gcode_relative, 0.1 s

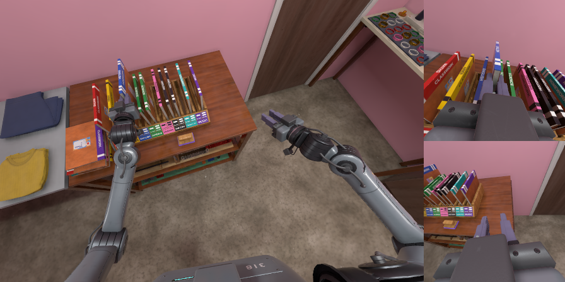R 497 -274 257, 84 33 -43, 37 -93 0, 28. L 670 300 246, 95 17 -25, 17 -98 0, 12. Base. Camera 216 -8 789, 36 -5 -93, -14 -99 0

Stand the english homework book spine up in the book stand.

T2 G91 G1 X-11.0 Y-1.5 Z-13.1 A0.7 B-3.2 C0.0 S0.0
